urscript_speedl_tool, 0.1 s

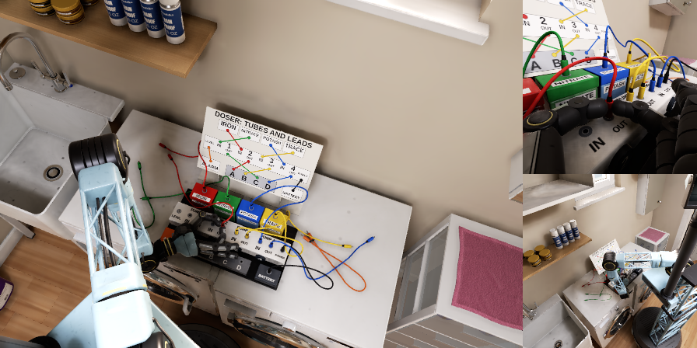R -72 1317 506, 91 4 42, 42 -1 -91, 4, tips 0 -15 158, 30 95 176, 0 12 161, -30 108 171. Base. Camera 1401, 4 88 48, 100 -5 0

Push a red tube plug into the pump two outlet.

speedl(in_tool([0.000, 0.000, 0.000, 0.00, 0.00, 0.00]), a=5)
rq_move(255)
set_thumb([0.000, 0.000, 0.000])
set_index([0.000, 0.000, 0.000])
set_middle([0.000, 0.000, 0.000])
set_ring([0.000, 0.000, 0.000])
set_base([0.000, 0.000, 0.00])
